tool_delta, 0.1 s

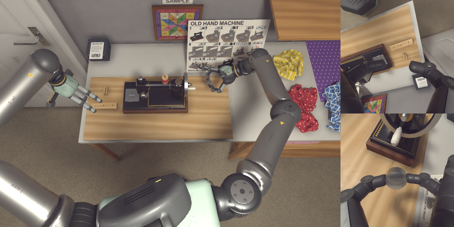R 186 1050 548, -77 63 -7, -34 -32 89, 27, tips 0 -25 129, 23 89 140, 0 20 130, -23 86 142. L -386 832 372, 0 100 -1, -92 0 40, 38, tips 0 29 129, 23 -102 129, 0 -27 131, -23 -103 129. Base. Camera 1199, -1 94 34, 100 1 0

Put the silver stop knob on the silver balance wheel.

R520500503490519513485t500512494i500500500m500481490r500500500 L500500500t500500500i500500500m500500500r500500500
